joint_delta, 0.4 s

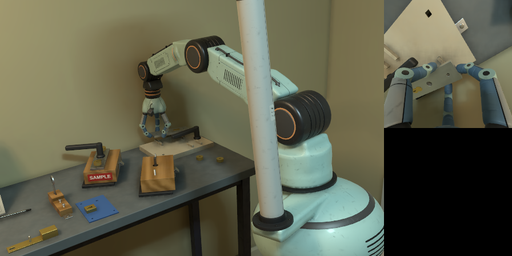R joints 8 59 47 1 67 -20, 667 -96 63, 1 0 -100, 98 20 1, 45, tips 0 -33 146, 23 14 145, -27 17 146. Torso joints 294. Base. Camera -555 888 654, 68 -65 -35, -71 -70 -6

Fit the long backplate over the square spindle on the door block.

R492432556500515692485t500517494i490492496m514485493 B500500500
